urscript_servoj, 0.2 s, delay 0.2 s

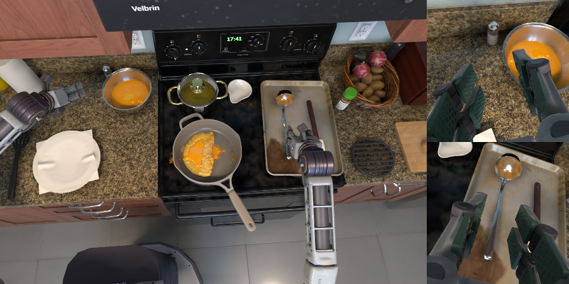R joints 84 100 -63 97 -89 65 3, 553 -666 231, 71 -6 -70, -7 -100 2, 38. L joints 102 38 -83 86 -105 66 59, 765 126 244, 68 -21 -70, 1 -95 30, 46. Torso joints 273. Camera 148 -328 1179, 38 -4 -92, -7 -100 2
servoj([1.4580, 1.7380, -1.0960, 1.6968, -1.5557, 1.1313, 0.0455]) # right
rq_move(169) # right
servoj([1.7858, 0.6670, -1.4559, 1.4984, -1.8404, 1.1496, 1.0234]) # left
rq_move(151) # left
set_torso([0.273])

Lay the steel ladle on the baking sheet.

servoj([1.4645, 1.7452, -1.0773, 1.7045, -1.5470, 1.1601, 0.0459]) # right
servoj([1.8121, 0.7381, -1.4296, 1.5898, -1.8107, 1.2030, 1.0339]) # left
